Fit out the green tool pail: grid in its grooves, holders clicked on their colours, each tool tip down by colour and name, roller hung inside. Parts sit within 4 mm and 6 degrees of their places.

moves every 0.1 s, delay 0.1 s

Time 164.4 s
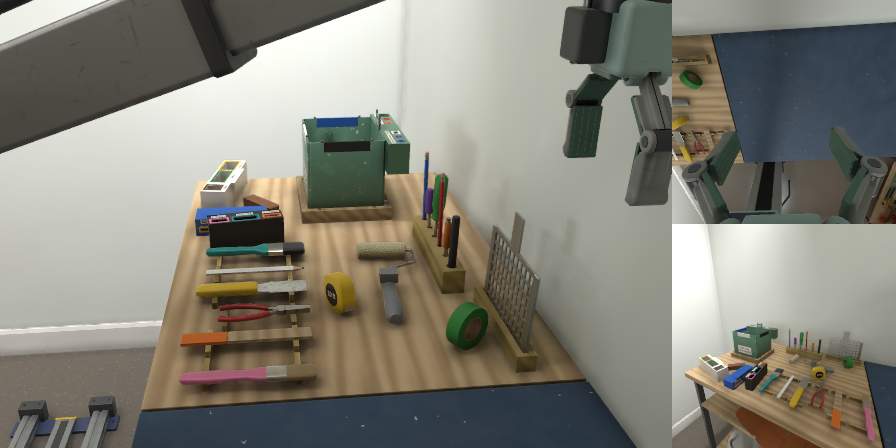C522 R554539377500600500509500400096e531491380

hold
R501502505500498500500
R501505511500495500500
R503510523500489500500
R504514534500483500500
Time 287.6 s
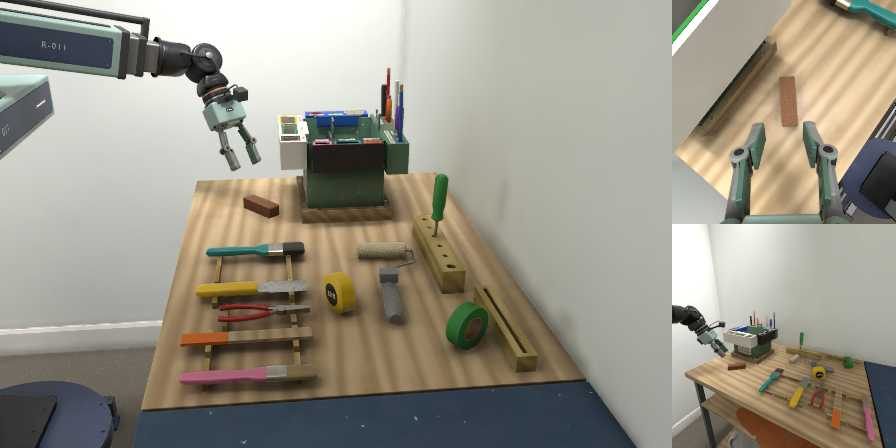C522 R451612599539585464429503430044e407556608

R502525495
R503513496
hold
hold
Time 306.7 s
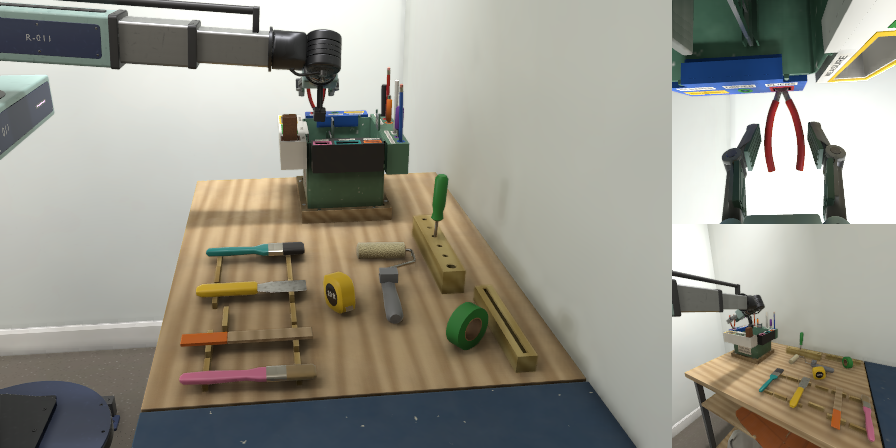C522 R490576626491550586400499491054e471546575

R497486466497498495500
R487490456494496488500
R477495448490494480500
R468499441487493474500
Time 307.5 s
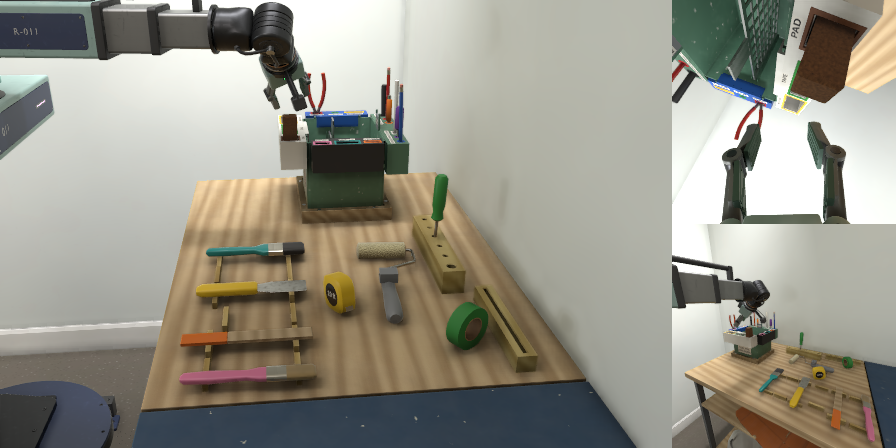C522 R474573589511570571414542471054e443533551

R467507433482489471500
R471512432482488473500
R474518431480486475488
R479524431479485478500
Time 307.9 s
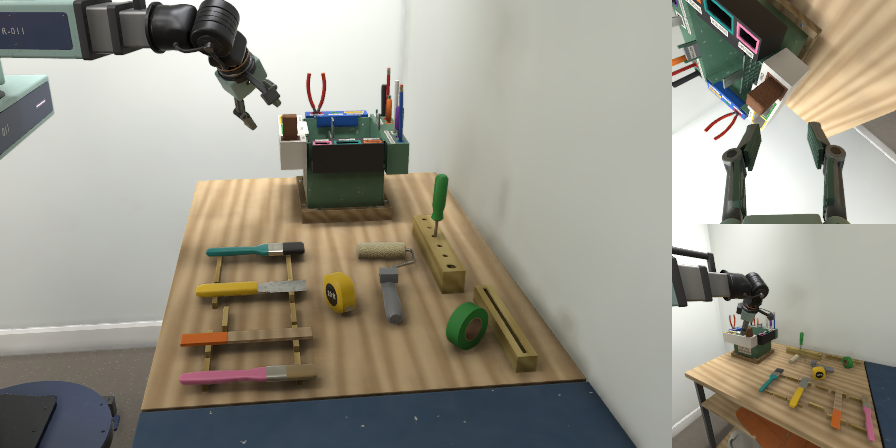C522 R463576565527577557438559449054e424533538

R482528431478484480500
R487533432477484483500
R490537433477484485500
R494540434476484487500
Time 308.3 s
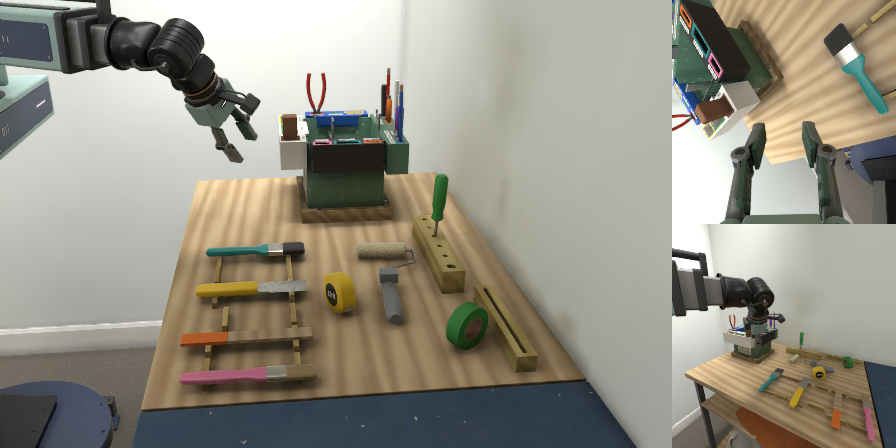C522 R457587540536584542464554424042e414539526

R496542435476484489500
R497544436475484490500
R497544436475484490500
R497543436475484490500
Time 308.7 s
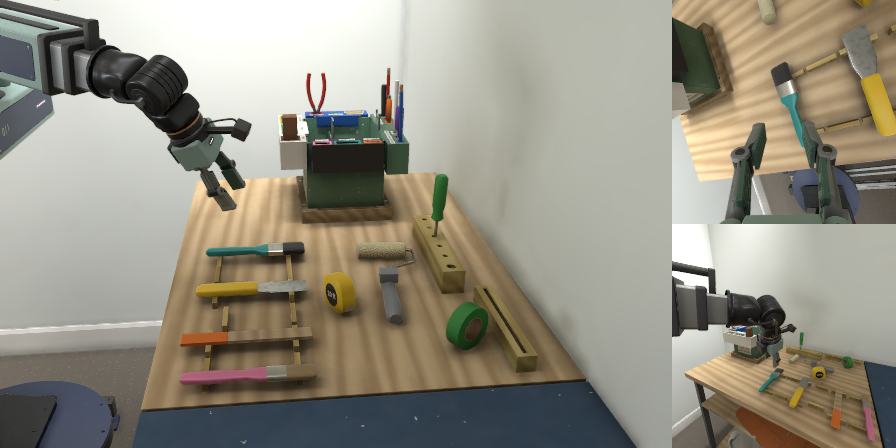C522 R456602518541588524487532406042e411549516

R497541438476484490500
R497537445479486491500
R498532454482489492500
R502526470488493495500
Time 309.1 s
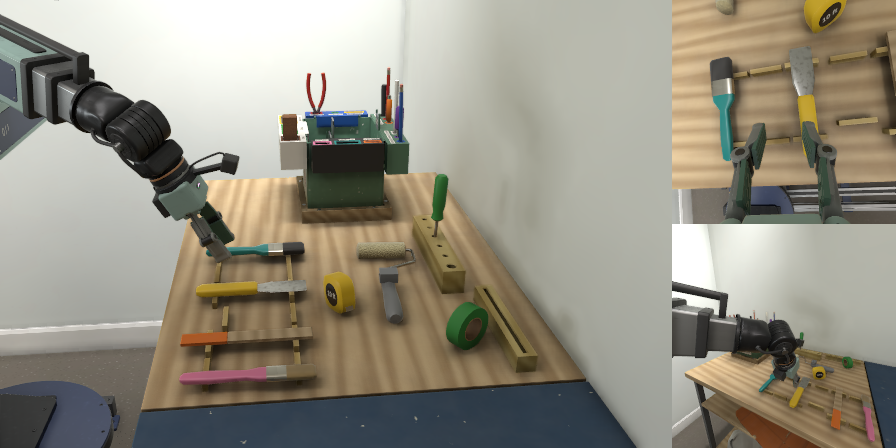C522 R454616498548587509507507400042e407560506

R505520484493496498500
R505513494
hold
hold
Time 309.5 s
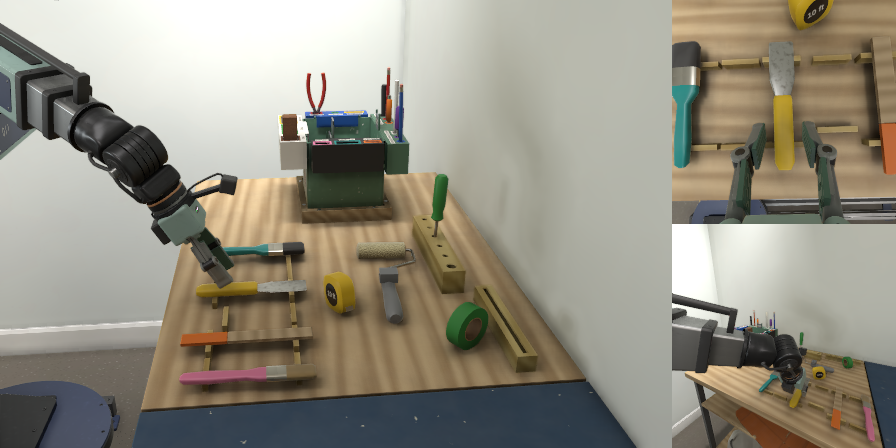C522 R455621493550587506511501401042e408564504

hold
R503504501
R506509501500500499500
R509516502
R511519502
